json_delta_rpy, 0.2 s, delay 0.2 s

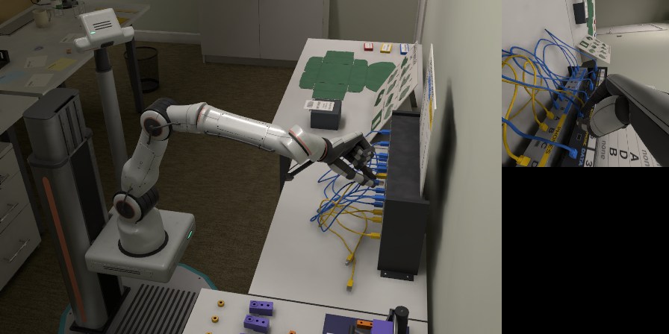R 794 33 201, 77 2 -64, 2 100 5, 0, tips 22 51 177, 22 81 179, 9 64 89, -14 61 79, -31 60 72. Base. Camera 818 -1356 1144, -22 81 -55, 97 24 -3

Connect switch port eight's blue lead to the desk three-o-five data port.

{"arm": {"position": {"x": 4.3, "y": -0.5, "z": -0.4}, "rotation": {"roll": 0.3, "pitch": -0.1, "yaw": -0.5}}}
